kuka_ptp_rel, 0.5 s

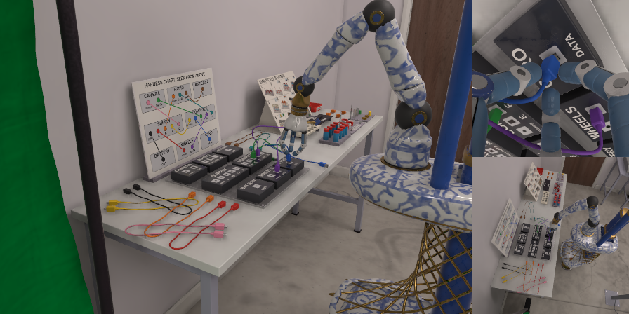R joints -29 20 -21 124 12 29 -114, 456 66 889, 14 0 -99, -40 92 -6, 19, tips 0 -18 146, 15 8 146, -15 9 146. Torso joints 509. Base. Camera -103 1365 1375, 49 -80 -34, -85 -53 0

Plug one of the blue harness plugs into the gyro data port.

PTP_REL {A1 0.16, A2 0.23, A3 0.08, A4 -0.43, A5 0.04, A6 0.21, A7 -0.06}
GRIP(10.5)
SET_thumb({thumb_x 0.0, thumb_y 4.2, thumb_z -0.1})
SET_index({index_x -4.0, index_y -1.8, index_z 0.0})
SET_middle({middle_x 2.7, middle_y -1.9, middle_z 0.1})
